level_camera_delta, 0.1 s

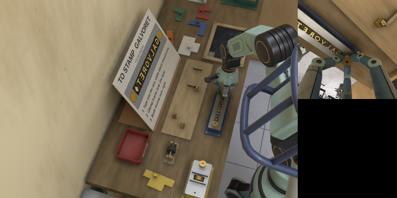R 288 1369 1013, 0 100 -1, 14 0 99, 19, tips 0 -18 145, 16 8 146, -15 8 146. Base. Camera 1422, -2 81 58, 100 2 0

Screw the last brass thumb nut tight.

R500499500500560500485t500515493i479491488m519488488 B500500500
